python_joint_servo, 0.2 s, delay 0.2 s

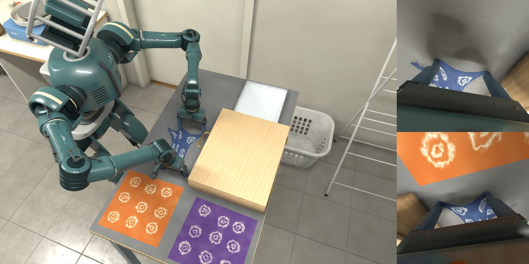R joints 100 39 -120 103 -80 56 -32, 440 -135 15, 0 20 -98, -100 -2 0, 104. L joints 78 36 -92 104 -97 73 -21, 430 79 14, 0 -21 -98, 100 2 0, 103. Torso joints 351. Base. Camera 827 -661 1091, -27 55 -79, 92 38 -5
right.servo_j([1.746, 0.674, -2.092, 1.806, -1.403, 0.970, -0.563])
right.gripper.move(0.104)
left.servo_j([1.366, 0.621, -1.604, 1.809, -1.690, 1.270, -0.361])
left.gripper.move(0.103)
torso.move(0.351)
base.move(0.000, 0.000, 0.000)

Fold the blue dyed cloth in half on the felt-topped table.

right.servo_j([1.715, 0.665, -2.127, 1.780, -1.421, 0.986, -0.565])
right.gripper.move(0.107)
left.servo_j([1.341, 0.624, -1.642, 1.791, -1.718, 1.283, -0.368])
left.gripper.move(0.106)
torso.move(0.348)
